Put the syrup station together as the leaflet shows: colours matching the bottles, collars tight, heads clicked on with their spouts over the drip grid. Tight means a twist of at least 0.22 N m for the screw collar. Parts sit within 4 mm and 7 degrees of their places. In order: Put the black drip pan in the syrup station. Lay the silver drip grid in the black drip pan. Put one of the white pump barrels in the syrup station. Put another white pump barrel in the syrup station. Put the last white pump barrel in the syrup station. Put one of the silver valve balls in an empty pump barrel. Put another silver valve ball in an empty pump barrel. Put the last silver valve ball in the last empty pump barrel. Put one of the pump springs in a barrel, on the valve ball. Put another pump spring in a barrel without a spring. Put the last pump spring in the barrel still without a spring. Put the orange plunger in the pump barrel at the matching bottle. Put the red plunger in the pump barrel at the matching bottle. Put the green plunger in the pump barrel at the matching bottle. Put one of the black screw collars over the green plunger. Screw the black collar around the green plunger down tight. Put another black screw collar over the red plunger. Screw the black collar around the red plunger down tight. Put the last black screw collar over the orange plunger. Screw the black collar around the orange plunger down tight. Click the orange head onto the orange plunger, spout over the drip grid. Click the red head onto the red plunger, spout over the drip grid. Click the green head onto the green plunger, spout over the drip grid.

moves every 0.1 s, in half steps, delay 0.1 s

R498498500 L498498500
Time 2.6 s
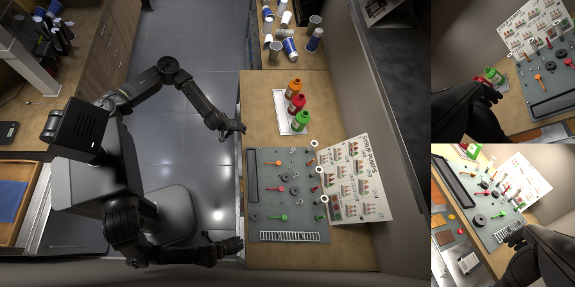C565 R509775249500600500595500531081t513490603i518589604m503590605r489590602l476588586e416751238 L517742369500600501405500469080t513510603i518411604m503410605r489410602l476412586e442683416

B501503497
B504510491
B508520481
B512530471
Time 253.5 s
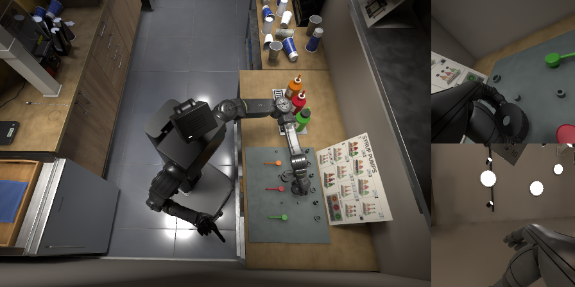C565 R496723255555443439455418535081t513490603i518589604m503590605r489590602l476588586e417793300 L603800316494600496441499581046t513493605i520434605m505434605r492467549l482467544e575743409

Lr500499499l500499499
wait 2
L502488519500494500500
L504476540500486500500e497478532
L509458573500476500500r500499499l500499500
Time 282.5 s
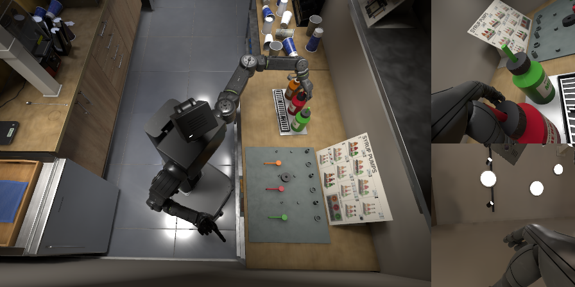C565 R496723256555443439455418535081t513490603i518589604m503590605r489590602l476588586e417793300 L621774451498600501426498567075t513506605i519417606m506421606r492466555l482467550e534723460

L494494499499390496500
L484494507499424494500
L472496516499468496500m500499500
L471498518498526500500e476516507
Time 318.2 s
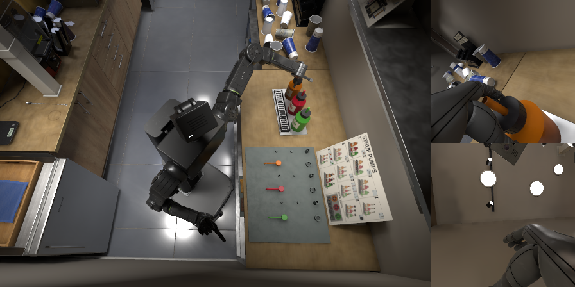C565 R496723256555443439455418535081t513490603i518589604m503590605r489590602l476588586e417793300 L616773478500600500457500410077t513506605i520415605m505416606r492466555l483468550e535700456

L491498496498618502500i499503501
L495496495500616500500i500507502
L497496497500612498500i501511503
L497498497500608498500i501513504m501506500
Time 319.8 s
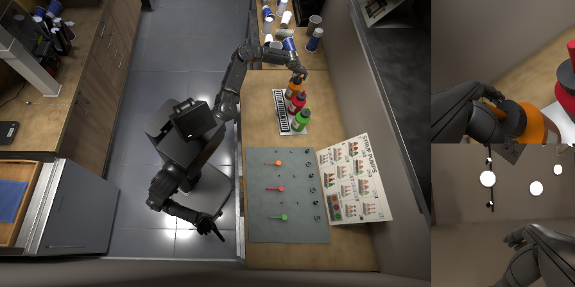C565 R495723256555443439455418535081t513490603i518589604m503590605r489590602l476588586e417793300 L619773480498600500405498469077t513506605i520416605m506416606r492466555l483468550e528705460

L503498497501374496500
L491496496501390496500
L470496489502430498500
L462498488502494500500
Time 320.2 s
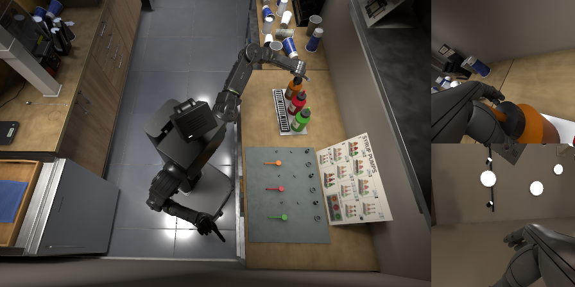C565 R496723256555443439455418535081t513490603i518589604m503590605r489590602l476588586e417793300 L619773479500600499448499415077t513506605i520416605m506416606r492466555l483468550e536702457

L470498489502562500500
L483498494500604500500
L491498496498618502500
L495496497498616500500i501507502m500501500
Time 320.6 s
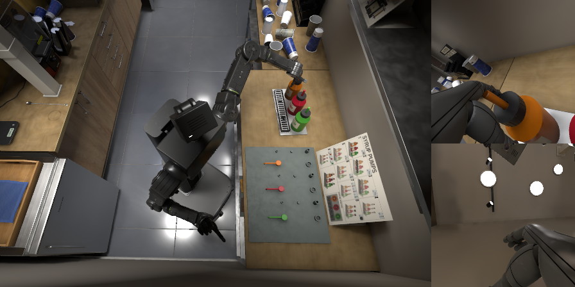C565 R496723256555443439455418535081t513490603i518589604m503590605r489590602l476588586e417793299 L615774478499600500434500425080t513506605i519410603m505415606r492466555l483468550e530697458

L497496495500612500500i501510503
L495496497500608498500i501512504m501506500
L495498497500612498500i500513504m501508501
L492500498498622500500i500512503m501509501
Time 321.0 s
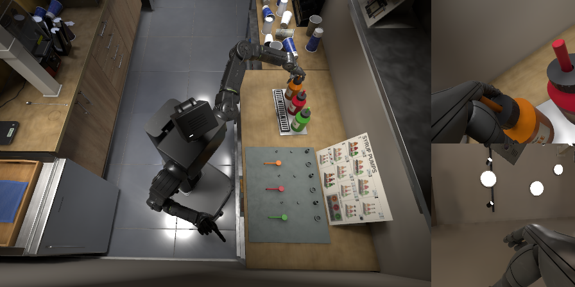C565 R496723256555443439455418535081t513490603i518589604m503590605r489590602l476588586e417793299 L615774478498600500402498482080t513506605i520411604m505410605r492466555l483468550e523704462

L504500501498614500500m501511501
L523498505497578497500
L533498507498516498500i499504501m501510500
L525498505500444500500i499496499m500506500
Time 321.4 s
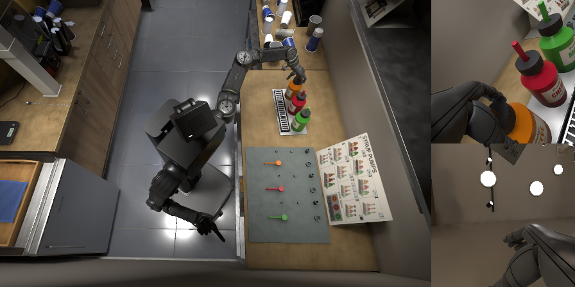C565 R495723256555443439455418535081t513490603i518589604m503590605r489590602l476588586e417793299 L616774479499600500410499545074t513506605i520422607m506417605r492466555l483468550e529720462

L512496503502398500500i500494499m499498500
L500492498501380496500i500494498m499495500
L499490494501382494500m500494500
L502492490499386494500m500497500
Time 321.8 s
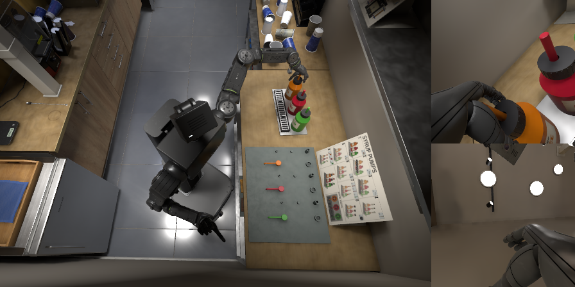C565 R495723256555443439455418535081t513490603i518589604m503590605r489590602l476588586e417793299 L619774480497600500400497502075t513506605i520417606m505419605r492466555l483468550e527713462

L504496491499388496500i500499500e537436473
L504498493501382496500e542472476
L503498497500372498500
L489496496502394498500
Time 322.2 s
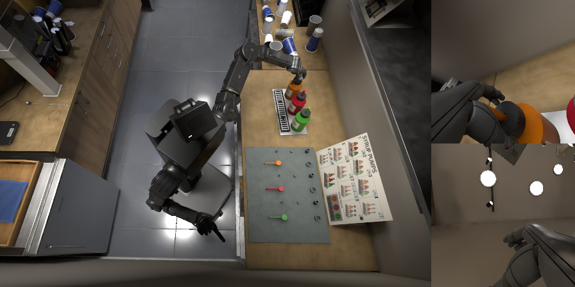C565 R496723256555443439455418535081t513490603i518589604m503590605r489590602l476588586e417793300 L619774479499600499422498438077t513506605i520416605m505416605r492466555l483468550e531701458

L468496489502434498500
L462498486502502498500
L470496489500566500500
L483498494500606502500
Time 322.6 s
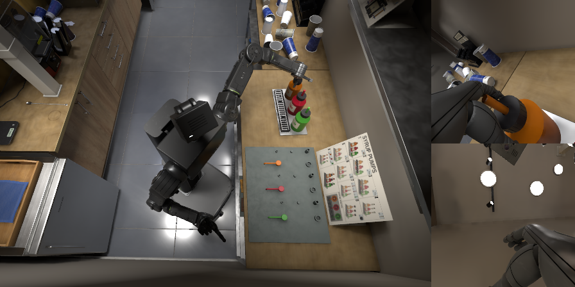C565 R496723256555443439455418535081t513490603i518589604m503590605r489590602l476588586e417793300 L616774478500600500456500410078t513506605i520415605m505416605r492466555l483468550e534700457

L491498496500618502500
L497498495500616500500i501507502
L499496494500612498500i502511503
L500498492500610498500i502514504
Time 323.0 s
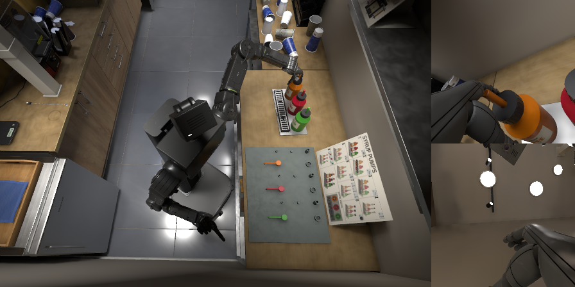C565 R495723256555443439455418535081t513490603i518589604m503590605r489590602l476588586e417793300 L614774479498600500412498453080t513506605i517407602m503413605r492466555l483468550e526698459

L498498489498616500500i502515505m503505501
L496500489498626502500i503515505m503507501
L507500495496612499500i502514504m504508501
L527498506497574497500i501510502m503509501
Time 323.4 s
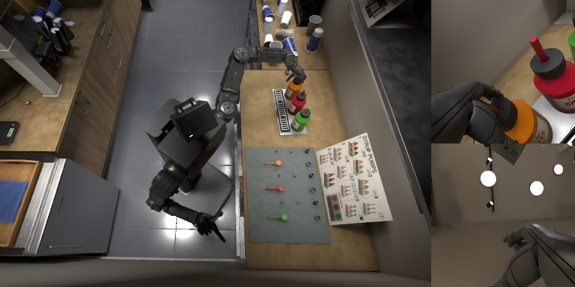C565 R496723255555443439455418535081t513490603i518589604m503590605r489590602l476588586e417793299 L615774478498600501402498518080t513506605i520416606m504411605r492466555l483468550e523714463

L537498510498508498500i500505500m502507500
L529498508502440500500i500500499m500502500
L512496503502396500500i499494499m499497500
L498490498501380496500i499491498m498496500
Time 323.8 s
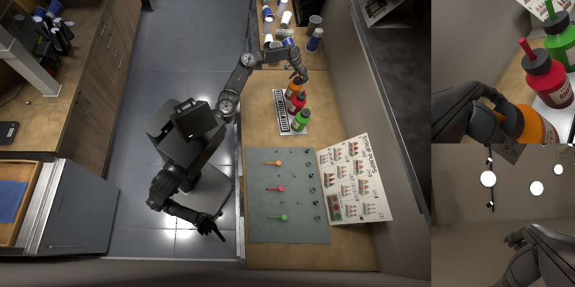C565 R496723256555443439455418535081t513490603i518589604m503590605r489590602l476588586e417793299 L620774480498600500407498536070t513506605i521426607m507420605r492466555l483468550e532719461

L498488491500390492500
L502492490500428492500i499496499
L504498491499466496500
Li500499500
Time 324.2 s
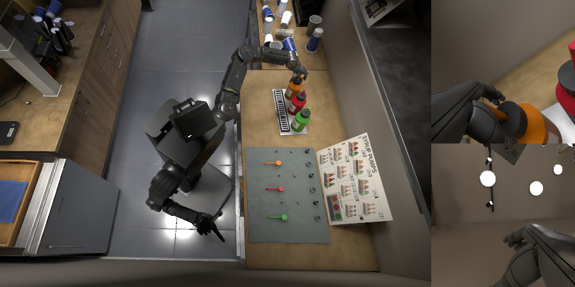C565 R495723256555443439455418535081t513490603i518589604m503590605r489590602l476588586e417793300 L619773480499600500404499472077t513506605i520417605m505416605r492466555l483468550e528706461

L498498500500498500500
hold
hold
L498498498t500497500i500503500m500503500r499500500
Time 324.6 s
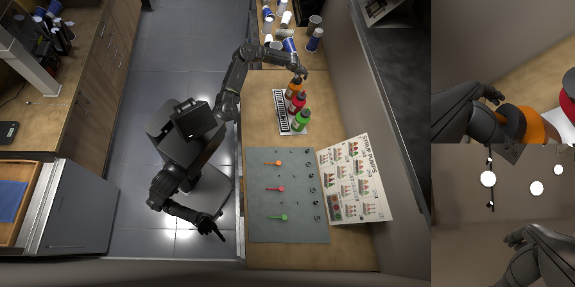C565 R496723256555443439455418535081t513490603i518589604m503590605r489590602l476588586e417793300 L620774480500600499405500468077t513506605i520416605m505416605r492466555l483468550e528705460

Lt500491500i500509500m500508500
Lt500489500i500511500m500511500
Lt500490500i500511500m500512500
Lt500490500i500511500m500512500
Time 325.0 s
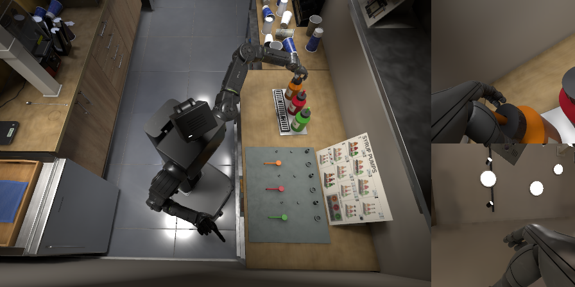C565 R496723256555443439455418535081t513490603i518589604m503590605r489590602l476588586e417793300 L620774480500600500405500468062t513498605i520424606m505423605r491466555l482468550e528705460

Lt500499500i500501500m500501500
Lt500493499i500502499m500502499r500500499l500499499
Lt500486498i499504499m500506498r500500497l500500498
Lt501481497i499508499m500509498
Lt501483498l501500498
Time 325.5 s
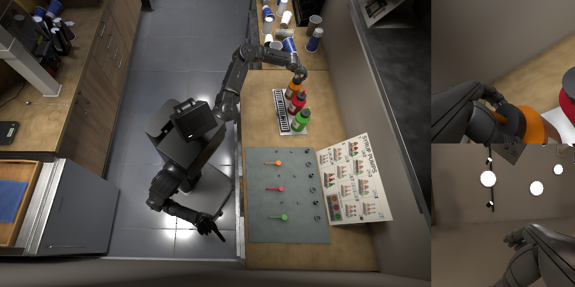C565 R496723256555443439455418535081t513490603i518589604m503590605r489590602l476588586e417793300 L620774479500600500405500468048t513491604i520431605m505430605r491466554l482467549e528705460

Lt501480497i499511499m500512498r500500498l501499498
L498496500500506500500r500500498
L498496500500516500500r500500498l500500498
L496498499500538500500r500500498l500500498
